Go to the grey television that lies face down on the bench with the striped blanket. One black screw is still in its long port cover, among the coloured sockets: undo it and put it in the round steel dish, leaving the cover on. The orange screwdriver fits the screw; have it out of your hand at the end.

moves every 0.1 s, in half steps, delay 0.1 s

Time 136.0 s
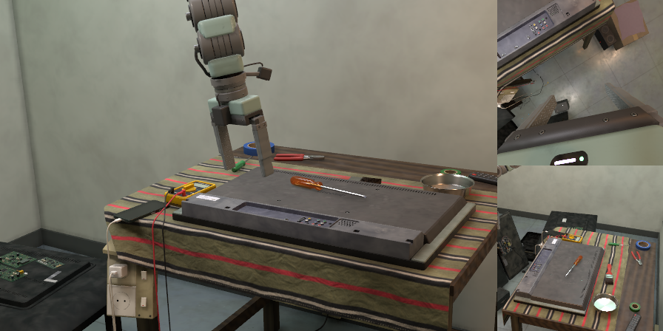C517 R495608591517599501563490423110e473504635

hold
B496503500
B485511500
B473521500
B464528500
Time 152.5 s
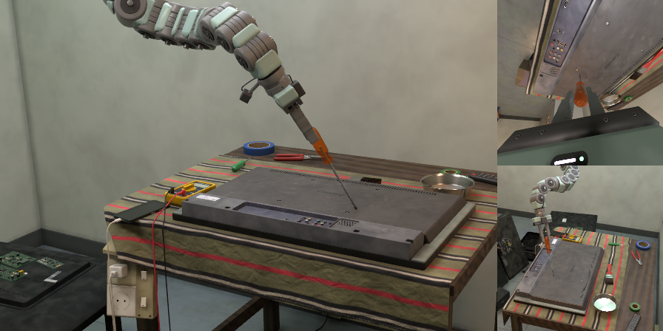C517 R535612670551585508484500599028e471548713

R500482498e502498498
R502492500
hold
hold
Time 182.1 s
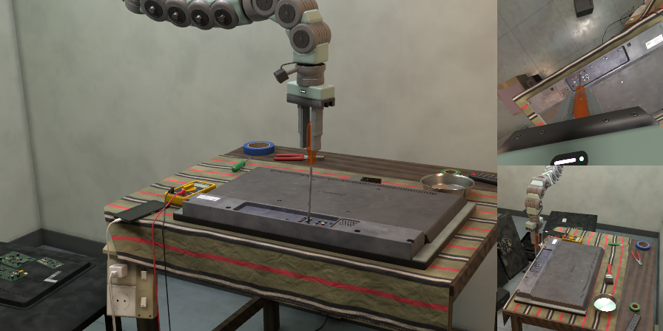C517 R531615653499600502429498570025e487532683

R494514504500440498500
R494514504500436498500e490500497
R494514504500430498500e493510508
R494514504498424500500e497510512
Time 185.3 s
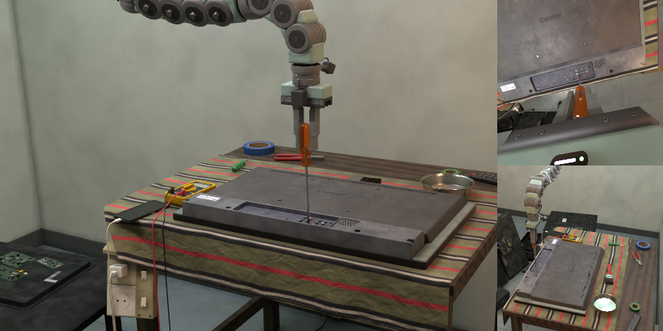C517 R530615652499600500596501471025e485530681

R502510502500396500500e502502498
R502510502500394500500e500502500
R504510502500394500500e497490492
R502510502500394500500e495486488
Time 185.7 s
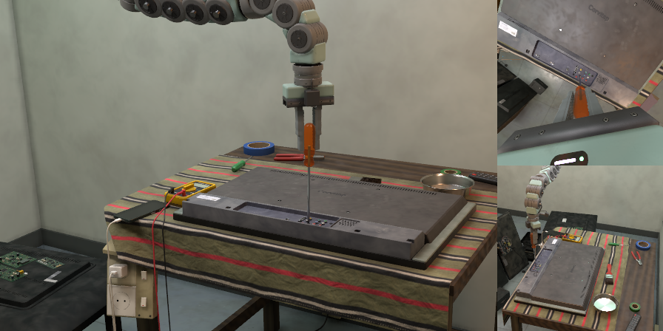C517 R530615652499600500594501535025e485529680

R502508502500400498500e494480477
R500510504500436500500
hold
R498510502500494500500
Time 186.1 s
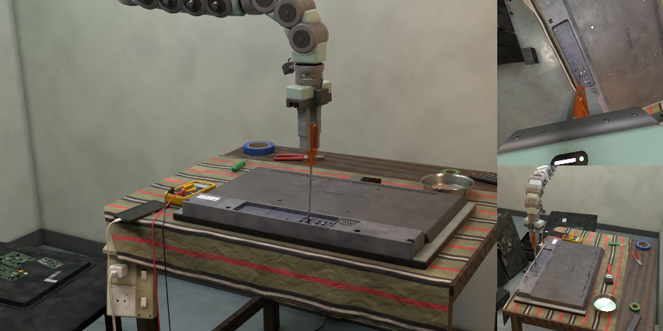C517 R531615652500600500568500573025e484526677

hold
hold
R500502502
R500496502
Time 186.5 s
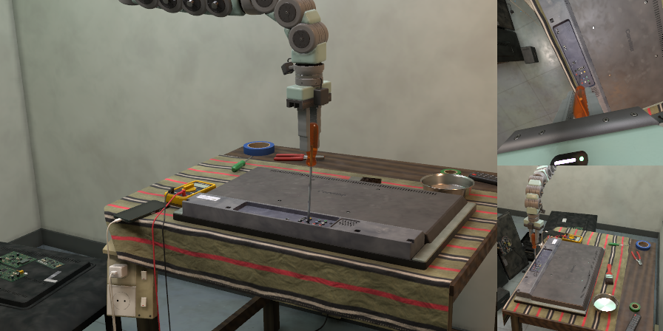C517 R531614652500600500567500574025e484525677

R500502502
R500510500
hold
hold
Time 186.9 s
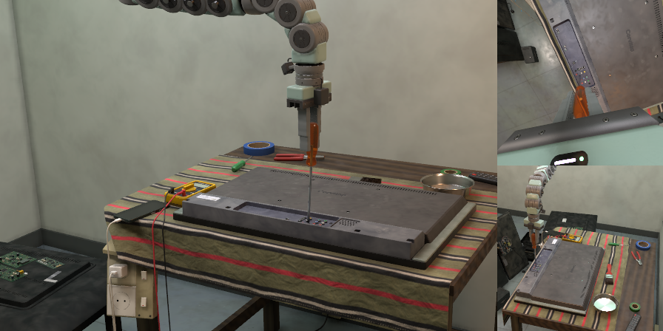C517 R531615652499600500567500574025e485526677

hold
hold
hold
R500504502
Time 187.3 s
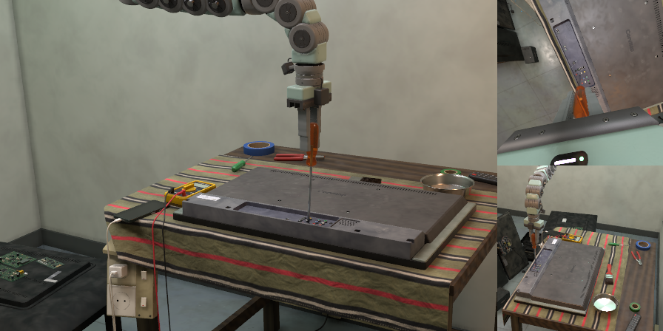C517 R531615652499600500567500574025e485525677

R498502502498508498500
R498502502498546498500
R498502498500588500500
R496502498500610500500
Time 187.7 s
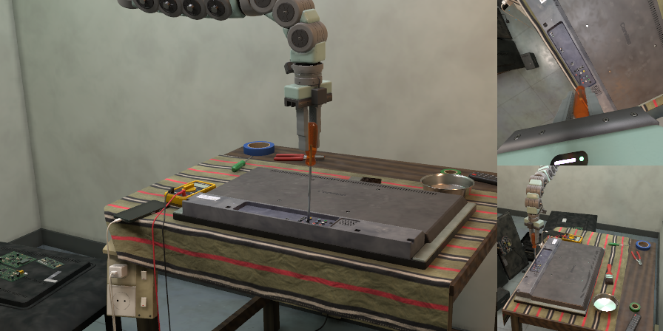C517 R530614652500600500587500550025e485530681

R494502502500614500500e513538537
R494504502498616500500e505518520
R496502502500616500500e498502502
R494502502500616500500e496500500
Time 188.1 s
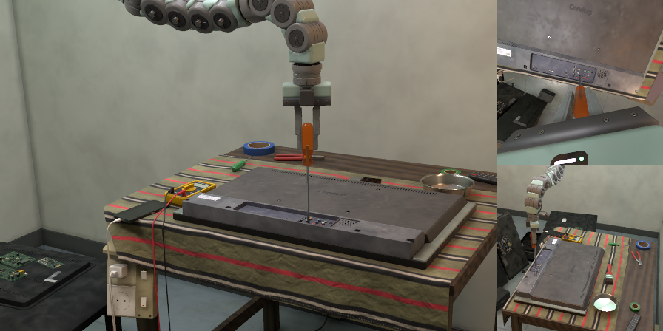C517 R529614652500600500591500459025e487534686

R494502504500616500500e496500502
R496502504500616500500e502506506
R498502506500614500500e499504508
R497502508500614500500e497502508
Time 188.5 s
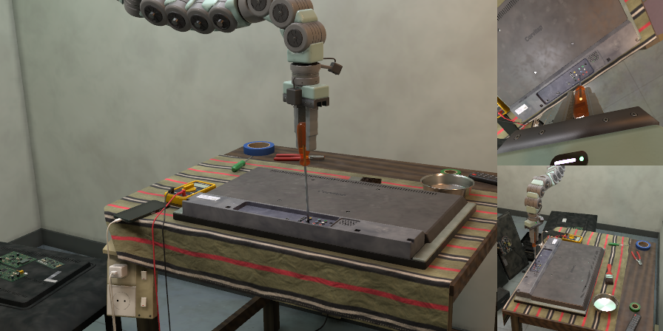C517 R529614652499600500541500409025e487535687

R498502506500614500500e498502506
R500502506500614500500e502504506
R502502506500614500500e502502504
R504502506500614500500e500500504
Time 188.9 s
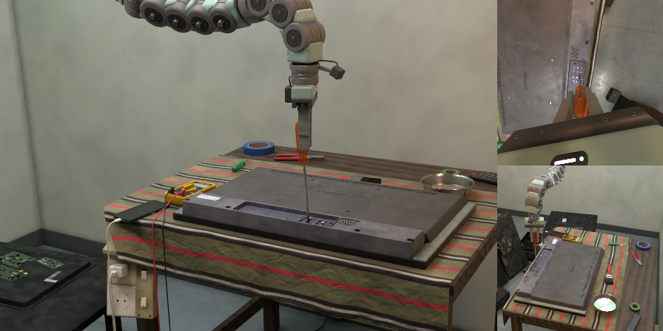C517 R528614653499600500460500408025e487535688

R504502506500614500500e500498500
R504502504500614498500e500502502
R504502504500616498500e500502502
R506502502500616500500e504502500
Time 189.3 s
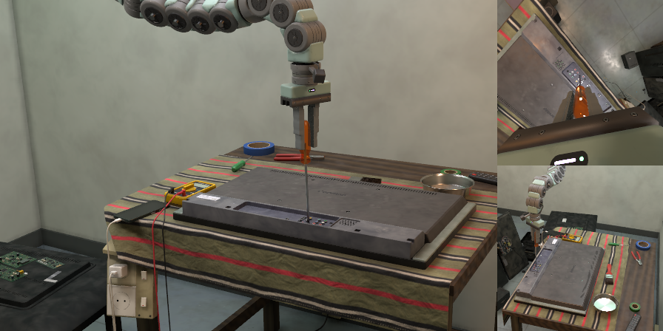C517 R529614654500600500405500469025e487535688

R506502500500614500500e502500498
R506502500500614498500e500502500
R504502498500614498500e500502498
R504502498500614500500e500498494
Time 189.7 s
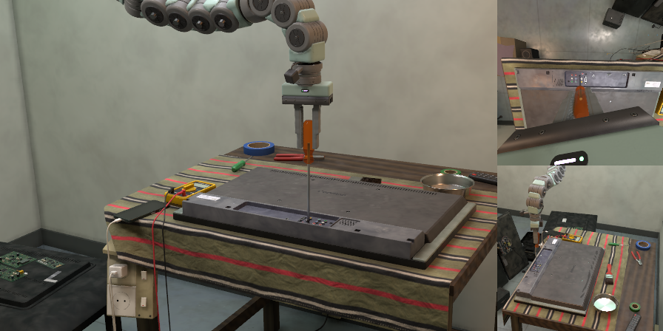C517 R530614654500600500413500549025e487535688

R504502496500614500500e502500494
R502502494500614498500e500506500
R502502494500616498500e502506498
R500502494500616500500
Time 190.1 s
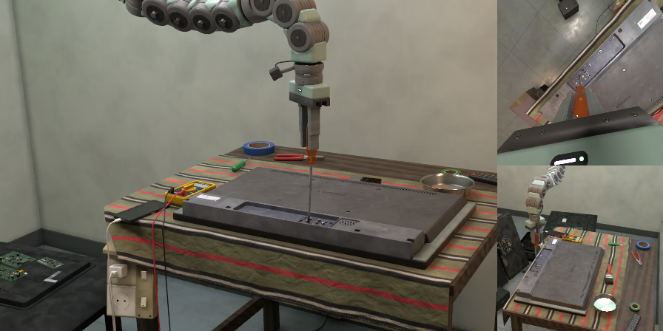C517 R531614653500600500478500598025e488535687

R500504496500606500500e502506500
R500506498
R500510500500500498500
R500510504500442498500e485486485
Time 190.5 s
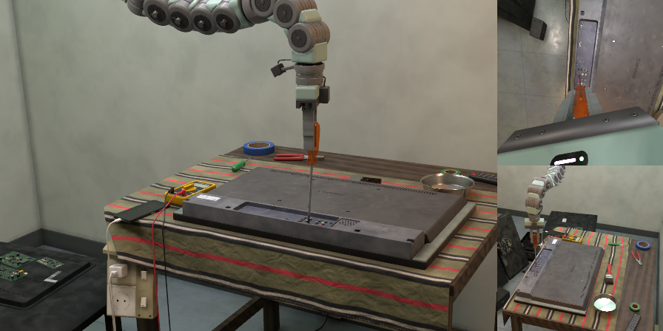C517 R531615653499600500515500599025e488535687

R500508506500402498500e480476478
R496508504502382498500e480480478
R496508506502376498500e487494491
R494508506502374498500e492504501
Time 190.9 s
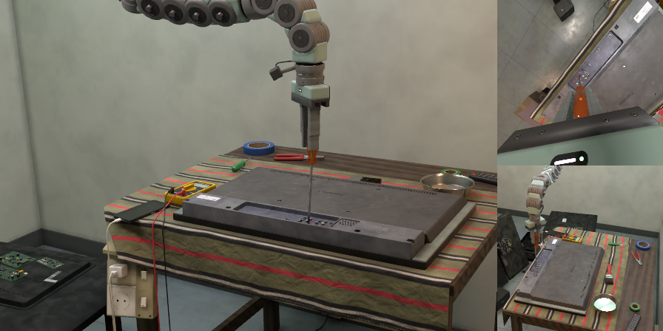C517 R531615654500600500446500584025e486531683

R494510506500374498500e491508507
R494510506500374500500e496506506
R494508504500374500500e495506508
R494510502500374498500e494506500
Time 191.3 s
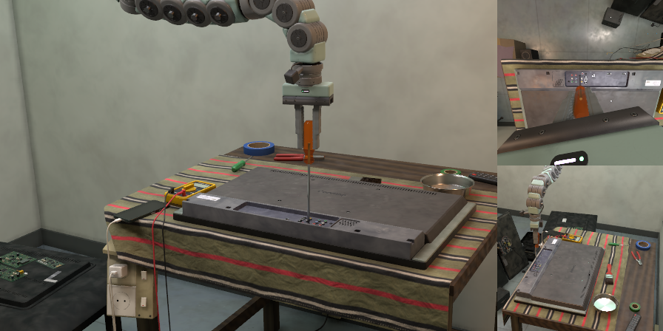C517 R530614654499600500401499510025e485531684

R492510499502374498500e494510504
R492508497502374498500e494508500
R494510500500374498500e498512506
R494508498500374498500e498510502
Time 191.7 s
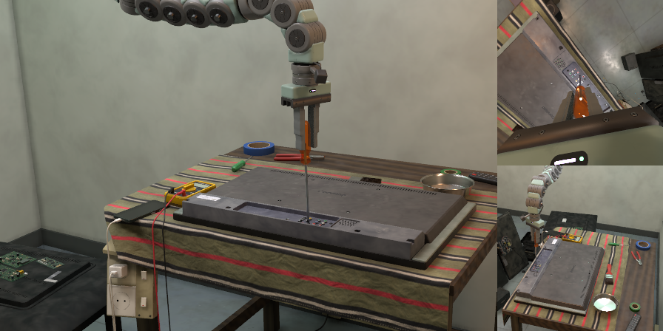C517 R529614654499600500430500429025e485532685

R496508496500374498500e494502494
R498508494502374498500e493498487
R498508494502374498500e495500488
R500510496500374498500e498504494
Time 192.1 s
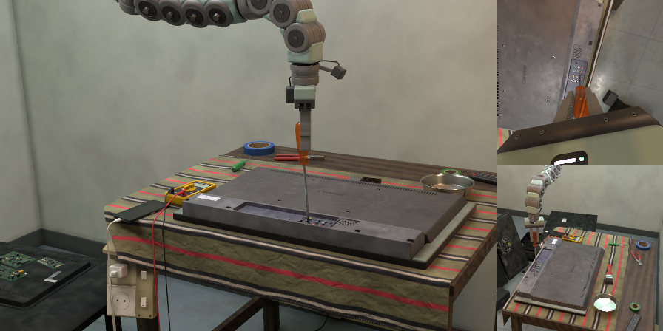C517 R528614653499600500512500401025e484531683

R502510498500374498500e498502496
R502508498500376498500e500504496
R504508498500374498500e498500494
R504510500500374498500e499500492
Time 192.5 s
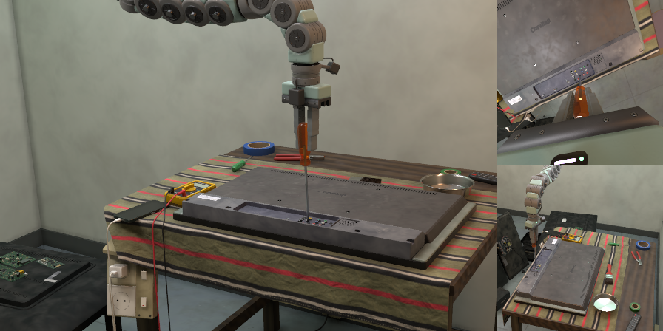C517 R529614652499600500585501447025e485530682

R504508500500374498500e498500494
R504508502500374498500e500502496
R506508502502374500500e499488486
R506508502502374500500e497482480
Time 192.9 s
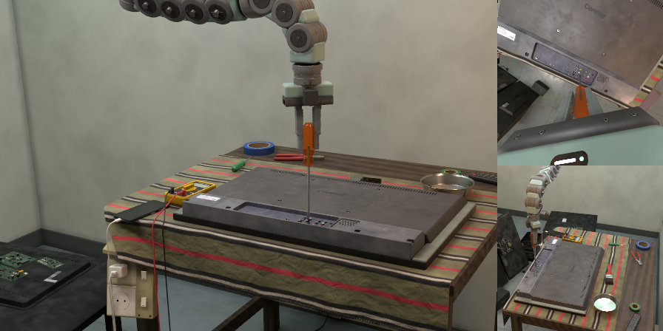C517 R531614652499600499590501543025e485529680

R504508502502382498500e494474471
R500508504500424498500
hold
R498510502500492500500
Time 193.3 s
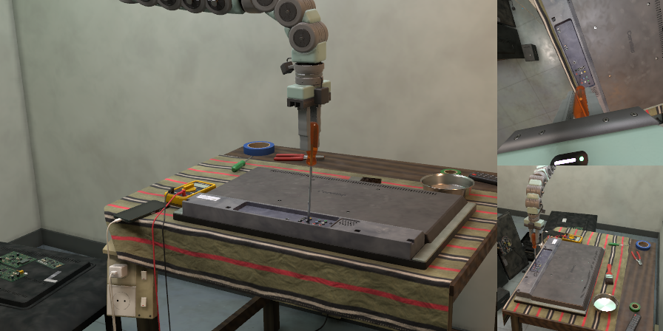C517 R531614652500600500564500577025e484524677

R500510502500496500500
hold
R498508502
R498504500
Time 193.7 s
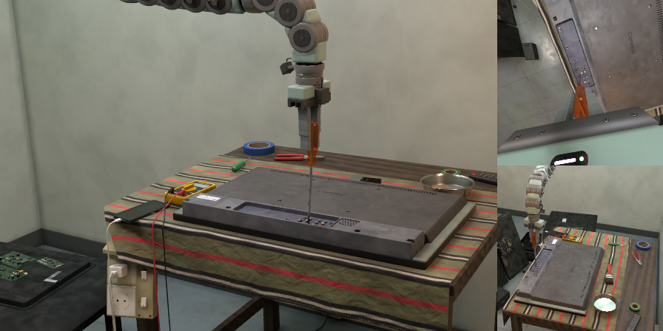C517 R531614652500600499563501578025e484524677

R498500500500506500500
R498500498500544500500
R498500496500586500500
R496500496500608500500
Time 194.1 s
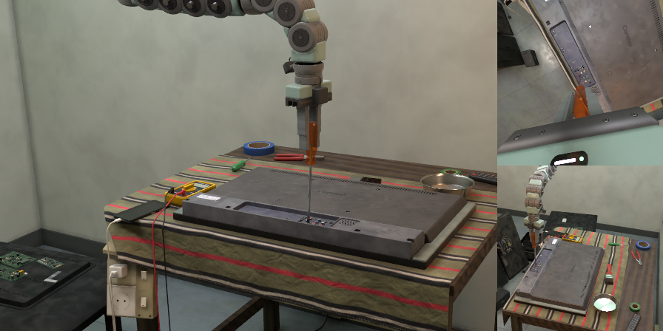C517 R531614652500600500584500554025e485529680

R494502498500614500500e517548541
R494502502498614500500e506524527
R496502502500614500500e497506508
R496500502500614500500e496498502
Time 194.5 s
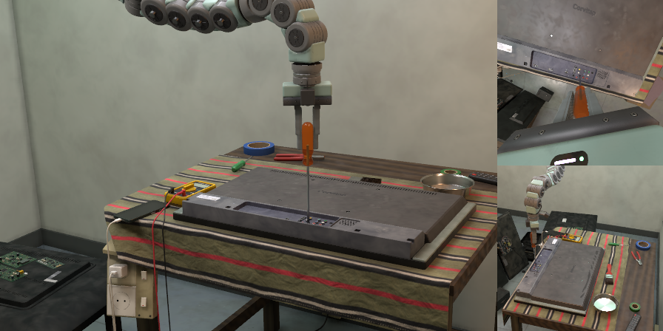C517 R529614652500600500597500474025e487535686

R496500502500616500500e496498500
R496500504500616500500e498500502
R498500504500614500500e498500502
R500502506500614500500e499504508
